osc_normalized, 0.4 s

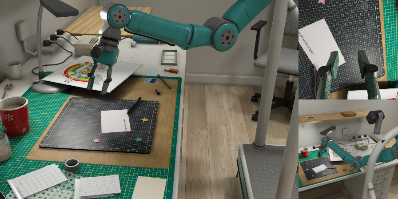R 994 419 863, 24 24 -94, 97 -14 21, 35. Camera 712 1448 1344, 10 -89 -45, -99 -11 0

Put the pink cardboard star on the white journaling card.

[-0.154, 0.517, -0.213, 0.270, 0.136, -0.472, 0.32]
